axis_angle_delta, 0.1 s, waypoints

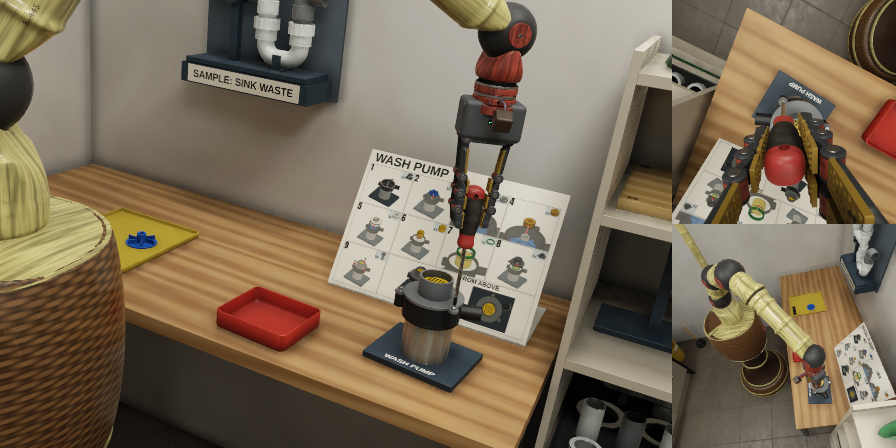R 452 -561 298, -1 1 -100, -41 91 1, 30. Base. Camera -635 -738 666, 88 32 -36, 38 -92 11

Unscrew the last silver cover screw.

position: 0.3 -0.1 0.0; rotation: -0.01 0.00 -1.00 42.9; gripper: 2.1
base: 0.0 -0.1 0.0
